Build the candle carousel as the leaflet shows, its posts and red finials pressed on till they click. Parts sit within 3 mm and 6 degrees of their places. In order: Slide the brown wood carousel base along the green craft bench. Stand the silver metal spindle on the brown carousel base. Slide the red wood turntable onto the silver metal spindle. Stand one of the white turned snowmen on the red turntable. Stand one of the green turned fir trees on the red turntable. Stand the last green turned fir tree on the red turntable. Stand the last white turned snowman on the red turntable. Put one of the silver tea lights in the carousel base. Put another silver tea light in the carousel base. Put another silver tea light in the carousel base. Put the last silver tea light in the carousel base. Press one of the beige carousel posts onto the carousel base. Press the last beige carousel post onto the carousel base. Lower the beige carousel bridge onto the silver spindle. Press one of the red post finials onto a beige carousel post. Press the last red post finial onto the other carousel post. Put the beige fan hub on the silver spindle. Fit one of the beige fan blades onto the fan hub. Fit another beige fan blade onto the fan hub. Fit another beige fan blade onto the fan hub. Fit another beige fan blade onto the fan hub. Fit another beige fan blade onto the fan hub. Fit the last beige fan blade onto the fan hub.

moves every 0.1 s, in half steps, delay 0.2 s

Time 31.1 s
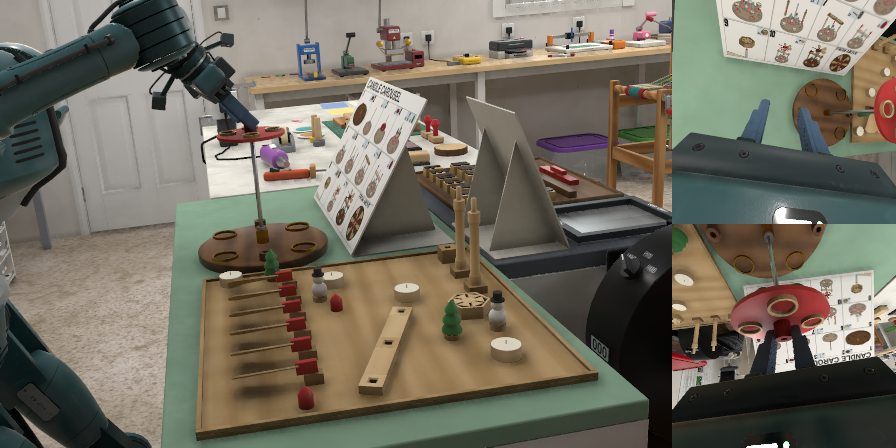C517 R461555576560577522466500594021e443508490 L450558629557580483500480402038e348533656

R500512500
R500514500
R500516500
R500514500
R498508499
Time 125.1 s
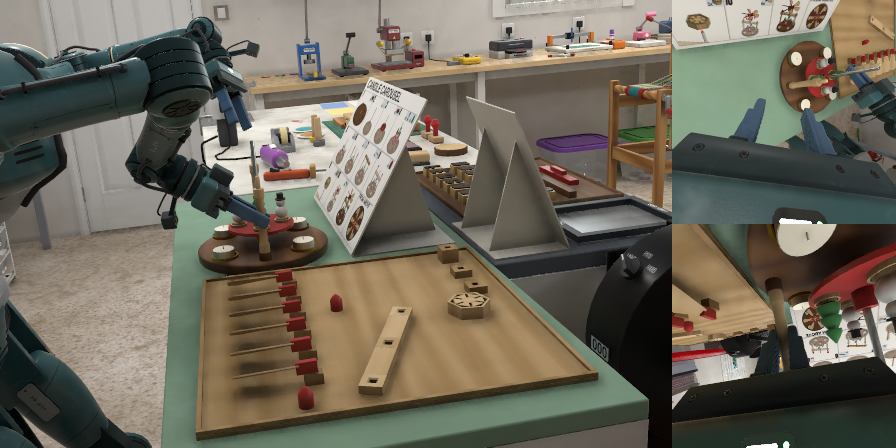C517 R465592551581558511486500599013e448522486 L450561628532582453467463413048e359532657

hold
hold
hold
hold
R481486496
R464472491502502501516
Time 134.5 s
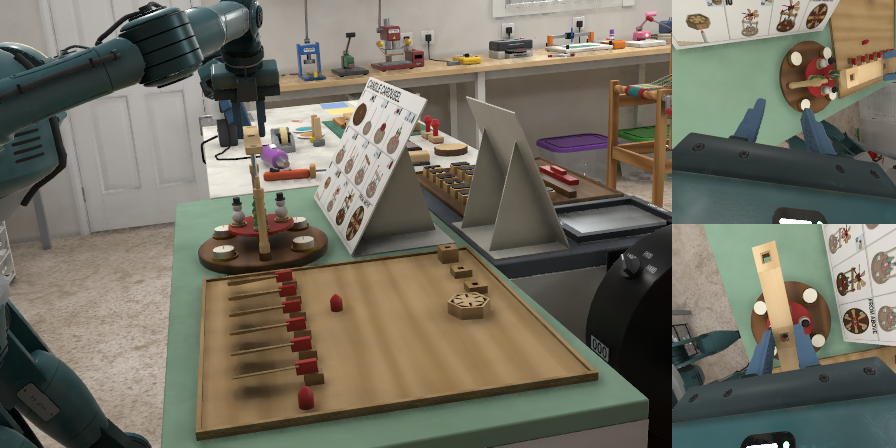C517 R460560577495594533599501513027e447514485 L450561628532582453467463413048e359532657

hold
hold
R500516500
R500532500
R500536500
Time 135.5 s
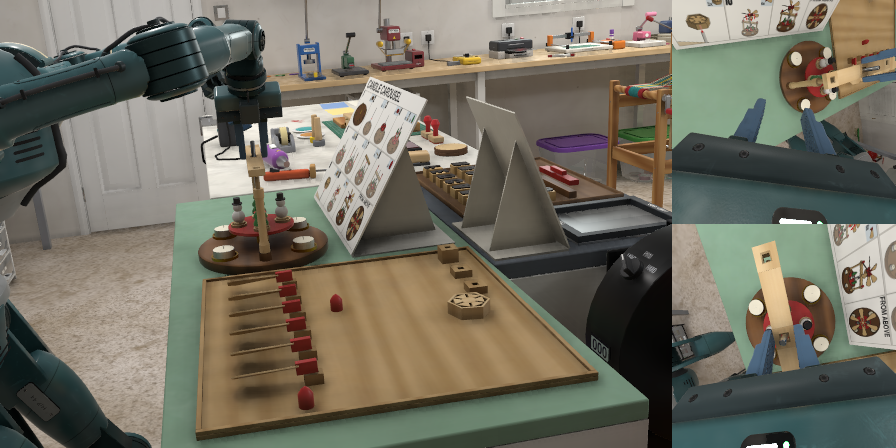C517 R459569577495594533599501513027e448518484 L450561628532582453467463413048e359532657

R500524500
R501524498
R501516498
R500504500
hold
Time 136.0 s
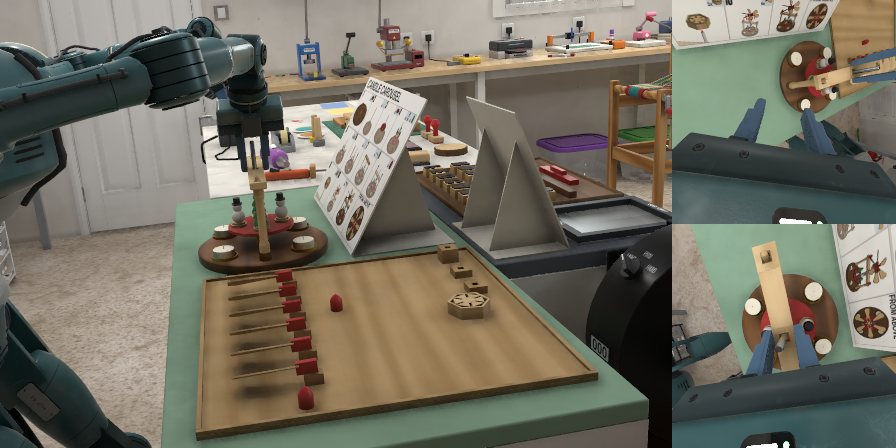C517 R460574577495594533599501513027e448520484 L450561628532582453467463413048e359532657

hold
R500502500500500500514
R500502500500500500511
hold
hold
hold
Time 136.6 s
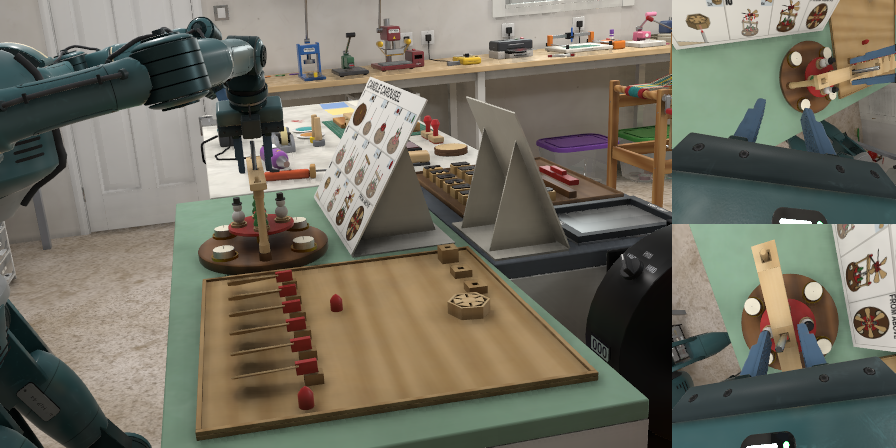C517 R460575577495594533599500513038e448520484 L450561628532582453467463413048e359532657

hold
R501478494
R504454481
R511444456501504498503
R519450430504508497500
R529474411505514498495
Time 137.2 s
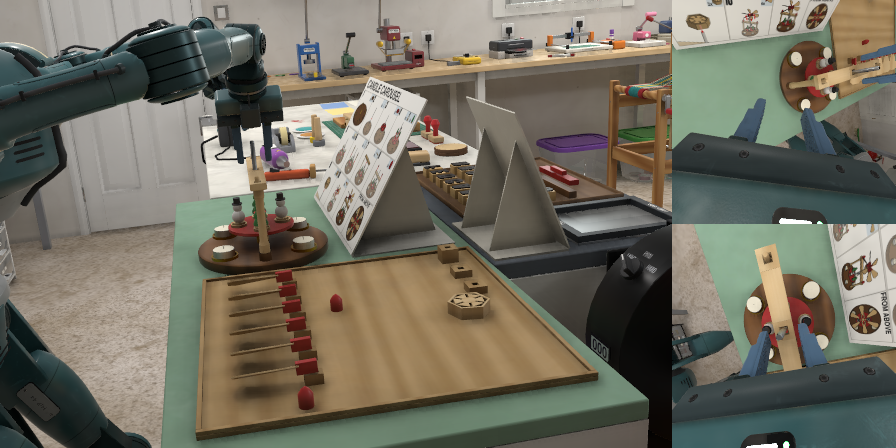C517 R461567572496594533599500512041e448517479 L450561629532582453467463413048e359532657

R534506402505516498500
R537530401505518498500
R536540403508518498500
R535544405508520498500e485522400
R537546406510520499500e479526406
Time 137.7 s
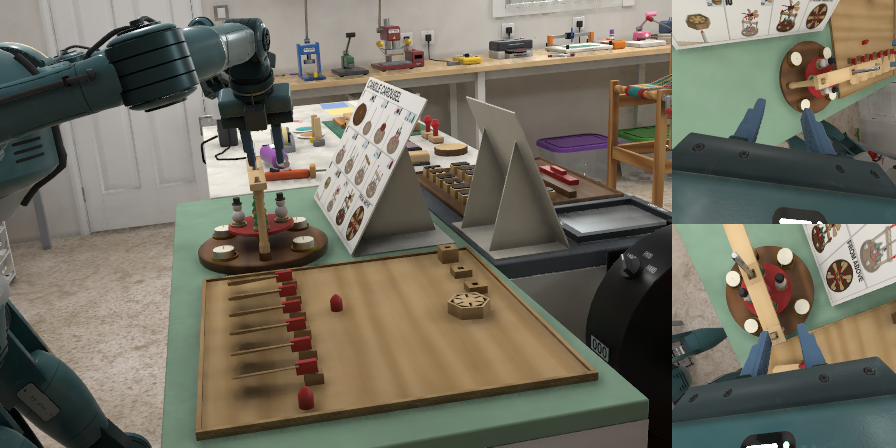C517 R469569547504592540600497497036e449518452 L450561628532582452467463413048e359532657

R536546408510520499500e473528409
R537548406510520499500
R537546406510520499500
R537548406512520500500
R536548408512518500500
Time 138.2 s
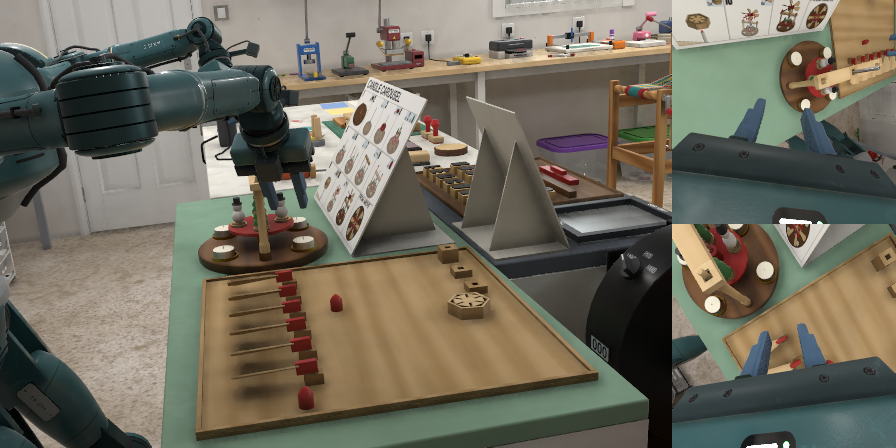C517 R479581521513587547597497477036e441526427 L450561628532582453467463413048e359532657

R536548408510516499500
R536552415509514500500
R535554426507512499500
R529550457504508500500e490518490
R519540486
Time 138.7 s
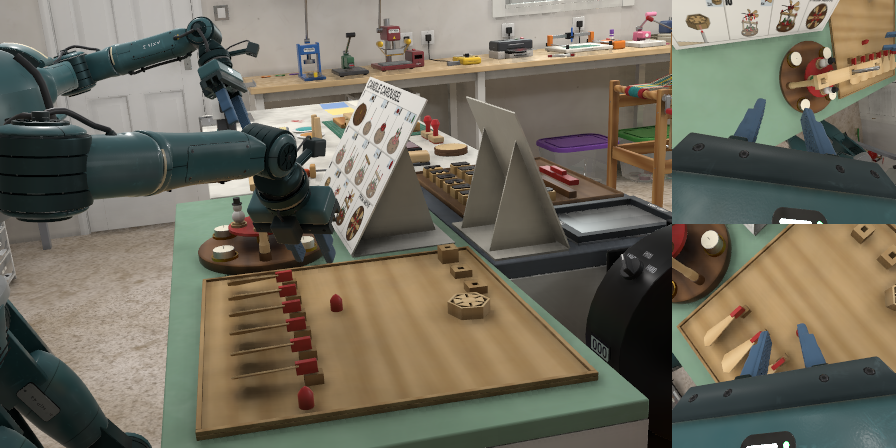C517 R489595498521583553593500463036e430536412 L450561628532582453467463413048e359532657

R509522500500502500500
hold
hold
hold
hold
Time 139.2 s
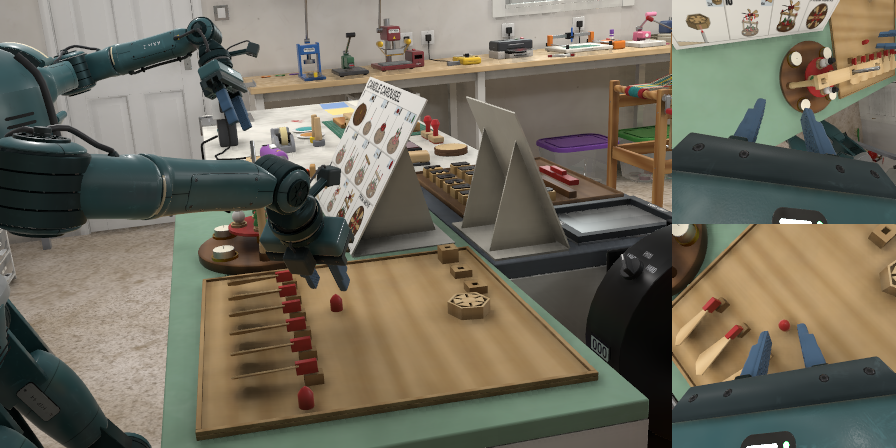C517 R491600496522582553592500462036e430537413 L450561628532582453467463413048e359532657

R504514509
R506528517
R507532520
R506526517
R506522517
R507520513
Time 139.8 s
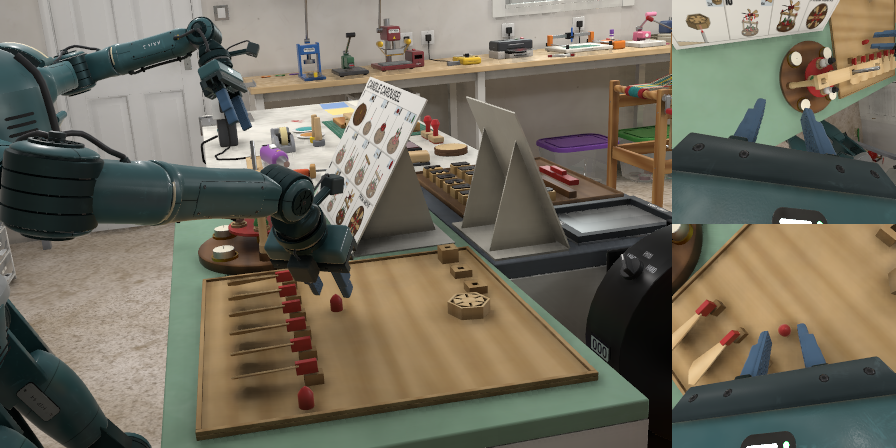C517 R492605500522582553592500462036e433540416 L450561628532582453467463413048e359532657

R502514508
hold
hold
R500500500500500500472
hold
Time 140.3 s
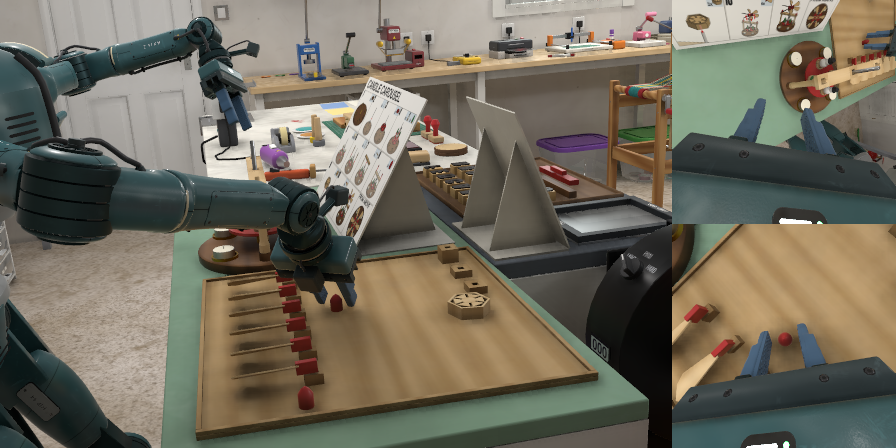C517 R493609502522582553592500462036e434541418 L450561628532582453467463413048e359532657

hold
hold
hold
hold
hold
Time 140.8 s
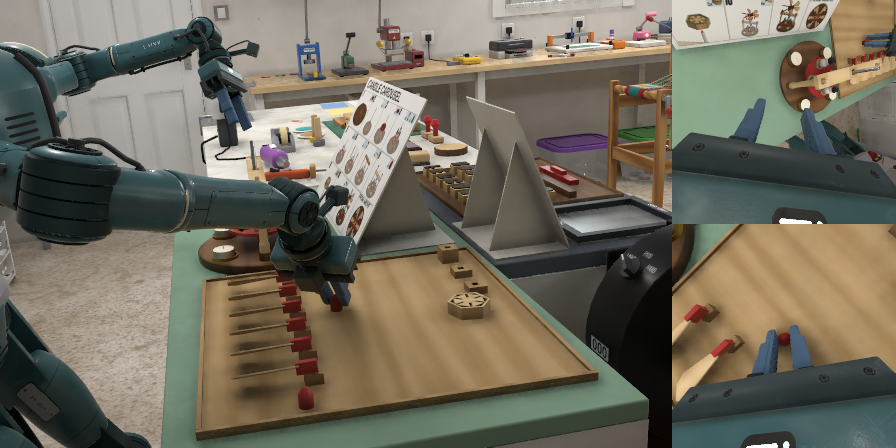C517 R493609502522582553592500462017e434541418 L450561628532582453467463413048e359532657

hold
R501480503
R500458512
R497446537
R492446567
R490452588e536470550
R489460597
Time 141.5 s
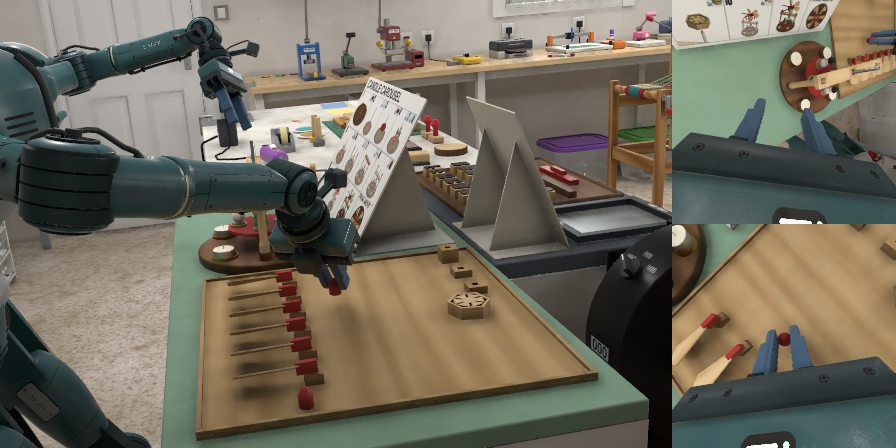C517 R493600508522582553592500462017e437537421 L450561628532582453467463413048e359532657

R487464601
R487466601
R488466599
R485466600
R481464599
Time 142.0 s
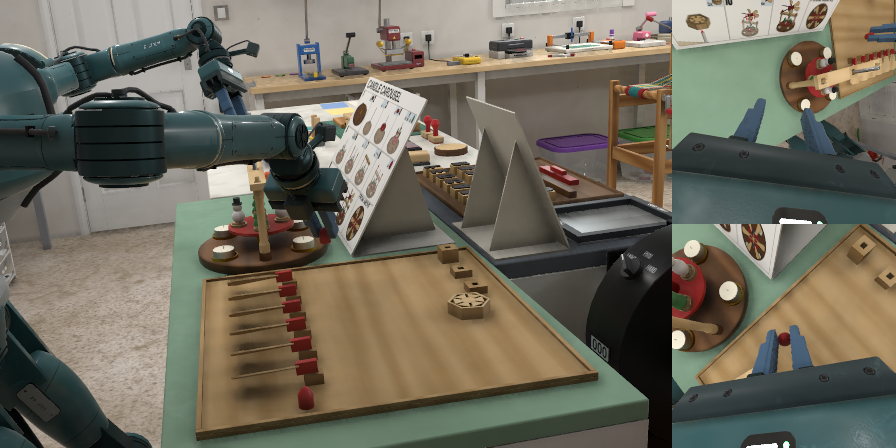C517 R490590534521582552592500462017e447531440 L450561628532582453467463413048e359532657

R476462596e517474580
R469462595e511468579
R464462592
R459464589
R456462587
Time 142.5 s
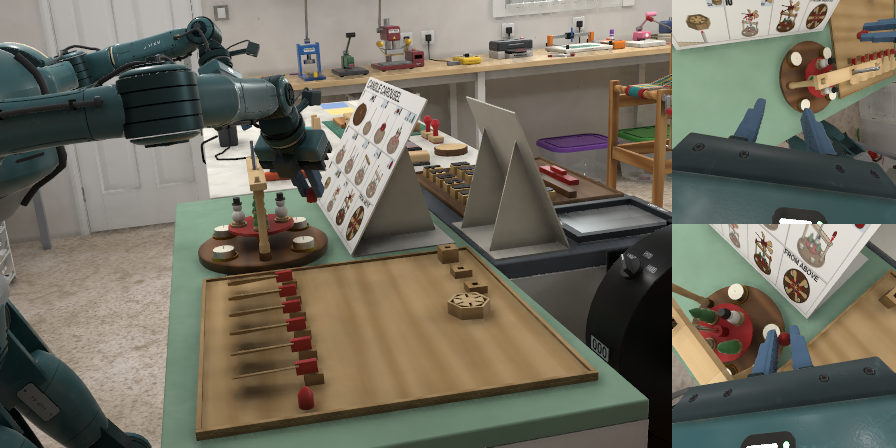C517 R483580560522582552592500462017e451525461 L450561628532582453467463413048e359532657

R450462584
R447460583
R442460582
R442462580
R441470577
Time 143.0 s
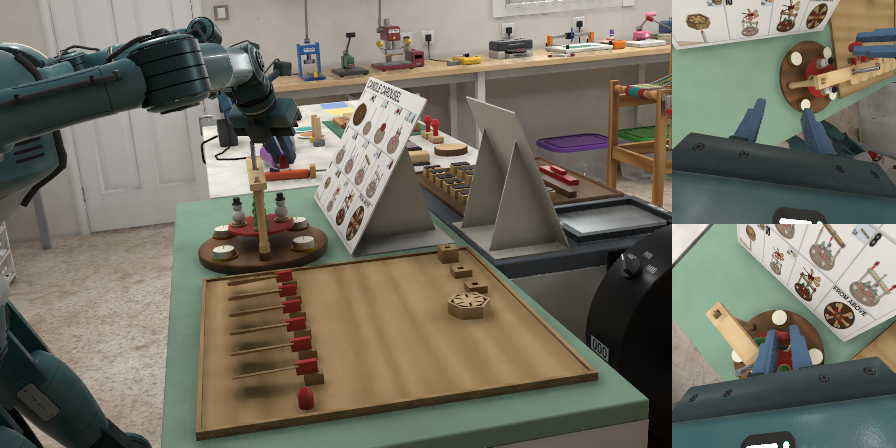C517 R470570583522583552592500461017e448518482 L450561628532582453467463413048e359532657

R446480571
R462500552
R479516529
R491516511
hold
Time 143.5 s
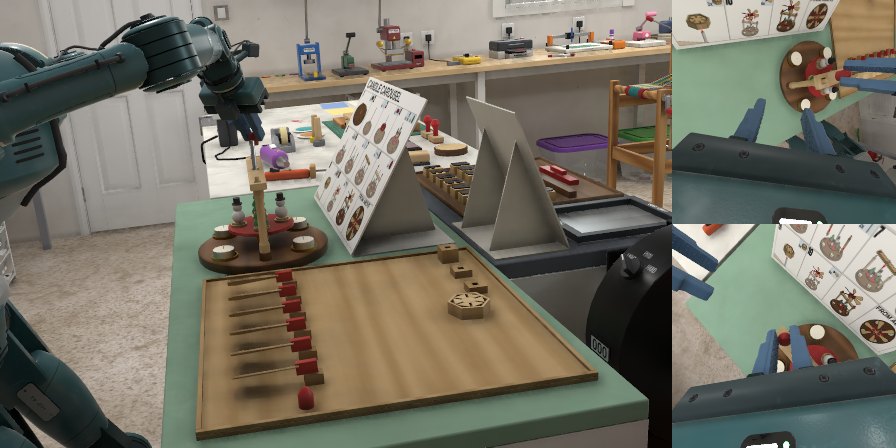C517 R457565601522583552592500461017e443517497 L450561629532582453467463413048e359532657

hold
hold
R501506498
R503512499
R502514501500498500500
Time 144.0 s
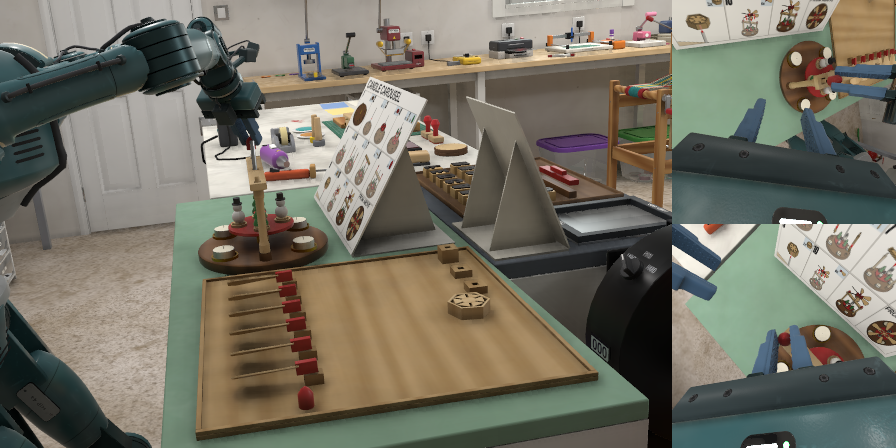C517 R457567601522582552592500461017e443517497 L450561628532582453467463413048e359532657

R500514500
R500518500
R500522500
hold
R500510500
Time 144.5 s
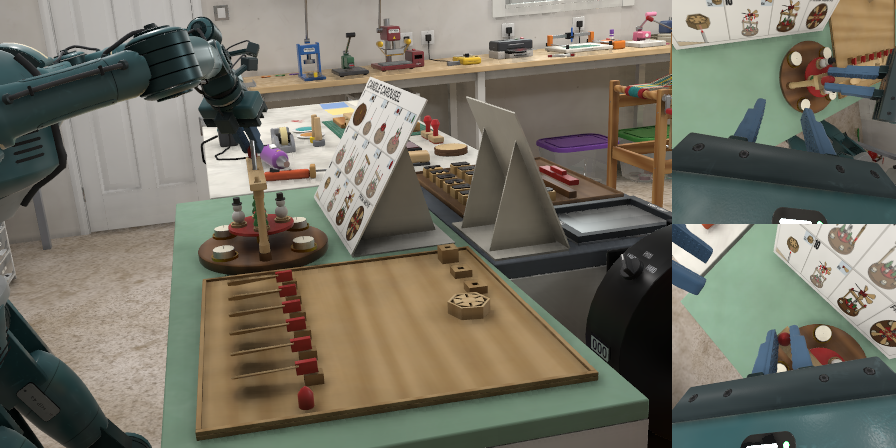C517 R457571601522582553593500462017e444519497 L450561628532582453467463413048e359532657

hold
hold
R500506500
R500502500
R500500500
R500498500
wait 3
R500500500
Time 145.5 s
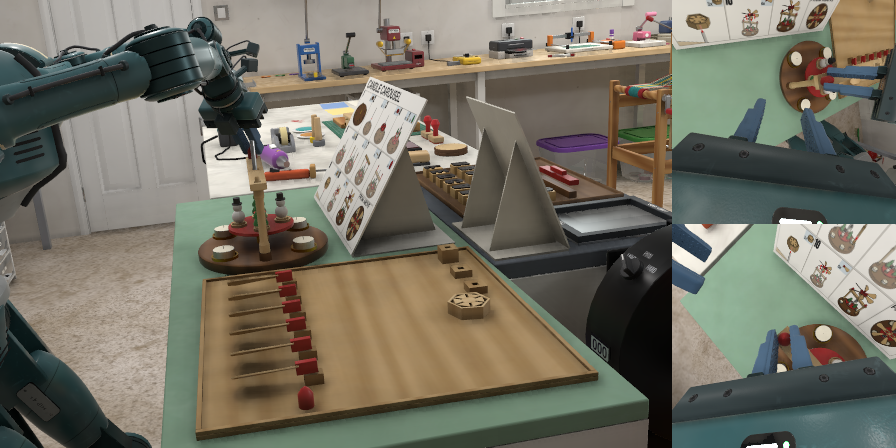C517 R457571601522582552593500462017e443519497 L450561628532582453467463413048e359532657

R500502500500500500514
R500502500499500502511
hold
hold
hold
hold
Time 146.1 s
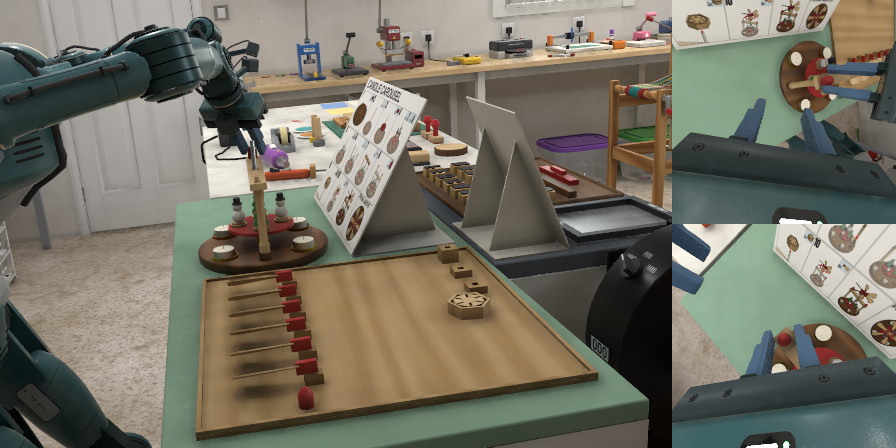C517 R457571601521583552593500462028e443519497 L450561628532582453467463413048e359532657

R495480488
R490460474500500500508
R494442453
R499440433500498500500
R508458413498496499500e516468415
R514484398497494501500e516482401
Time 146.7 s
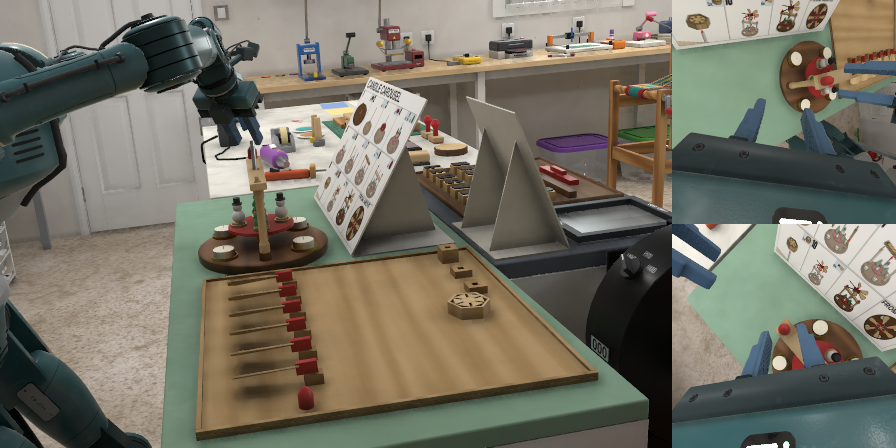C517 R456562594521583552593500462036e446513487 L450561628532582452467463413048e359532657

R517504392497492501500
R520518392496490500500
R521526393495490502500
R520528394495490502500
R519528393495490502500
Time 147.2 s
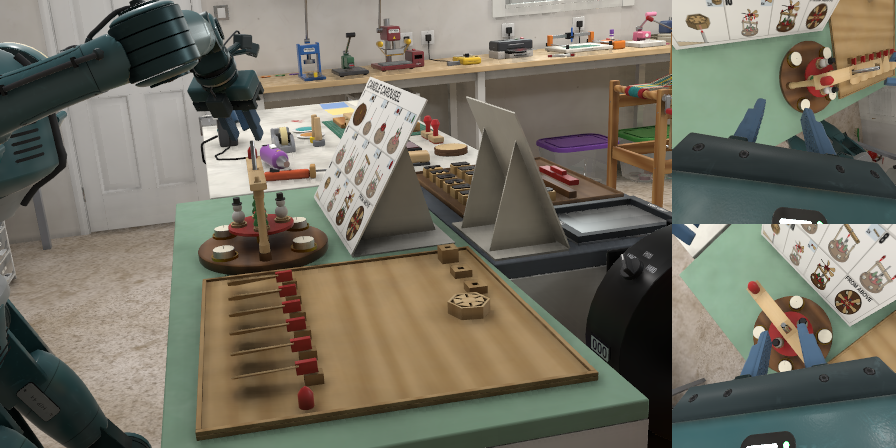C517 R459560567518584552595499469036e448513460 L450561628532582452467463413048e359532657

R519528393497490501500
R521528393497490501500
R520528394495490502500e469520409
R520526394495488502500
R519526396496488500500
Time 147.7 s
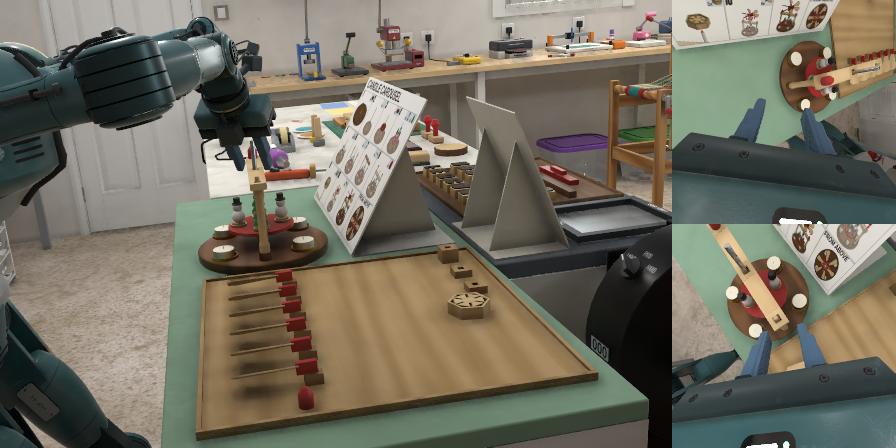C517 R465568538513585551597499478036e443520433 L450561628532582453467463413048e359532657

R520526394497488501500
R519526393497488501500
R519526393497488501500
R519526396497488501500
R519526396497490501500e456512457
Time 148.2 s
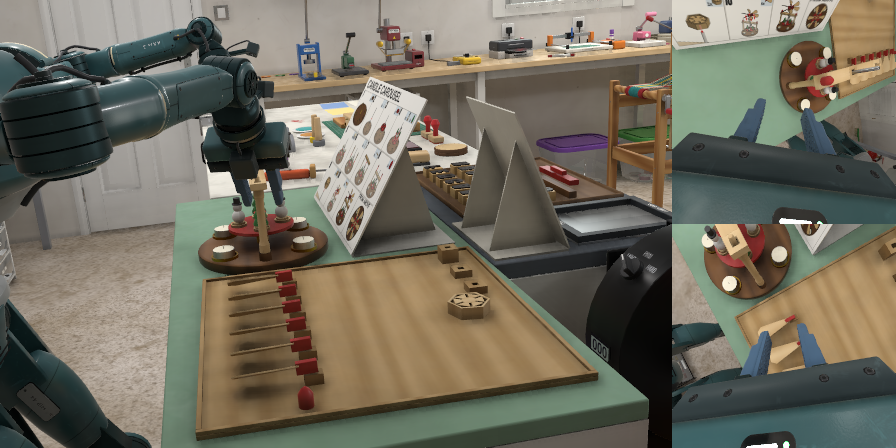C517 R470574509507586550599499489036e430528413 L450561628532582453467463413048e359532657

R519526396497490501500
R520526394497488501500
R520528394497488501500
R520526394497490501500
R520526394497490501500
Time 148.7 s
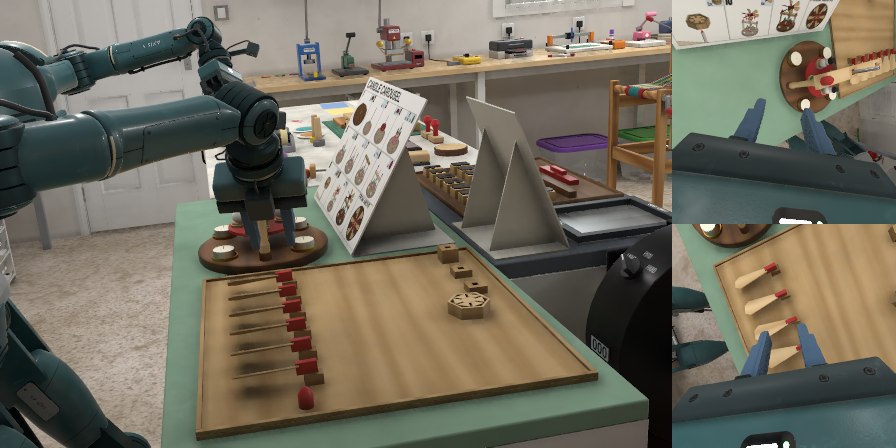C517 R475581481501587549600500499036e418532402 L450561628532582453467463413048e359531657

R520526394497490501500
R519526396497490501500
R519526396497492501500
R519528396497492501500
R519532401498492499500e503502502 Le500502500
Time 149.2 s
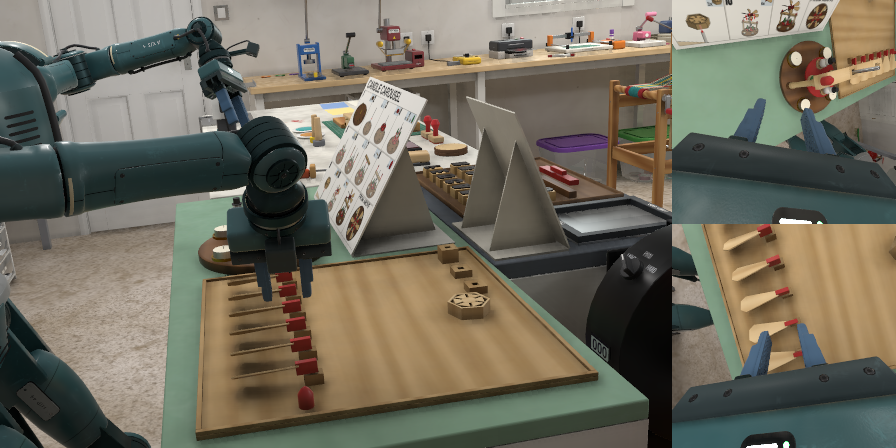C517 R480588453496588547600500509036e413534399 L450561628532582453467463413048e359531657

R518538414498494499500
R512538445
R506538478
R503522495
R500508500
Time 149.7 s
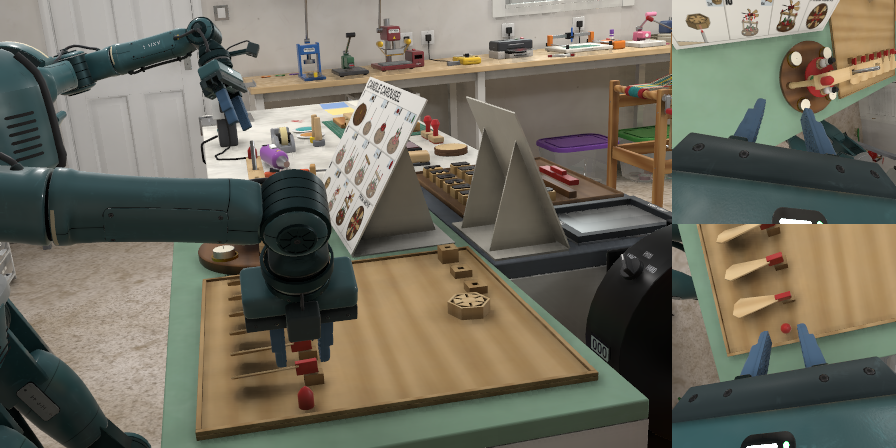C517 R485598431493588546599501513036e414536400 L450561628532582453467463413048e359532657

R500500500500500500500
hold
hold
R498514508
R496530516
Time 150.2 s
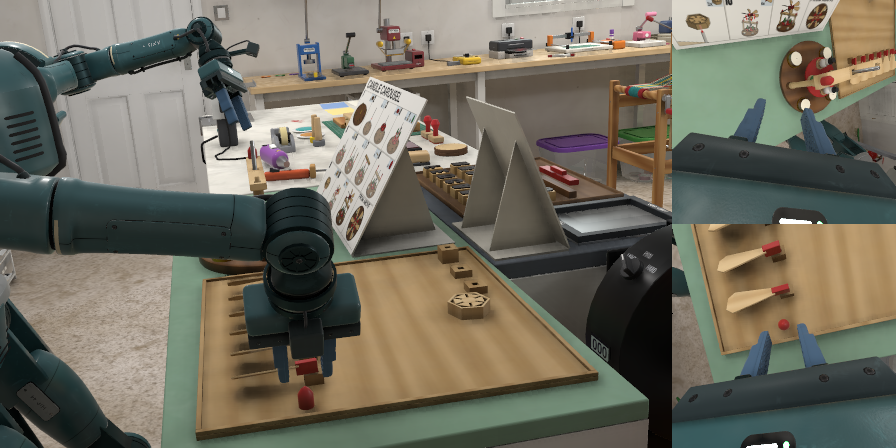C517 R485600431493588546599501513036e415537400 L450561628532582453467463413048e359532657

R496534519
R498528515
R499526513
R498522512
R498514508
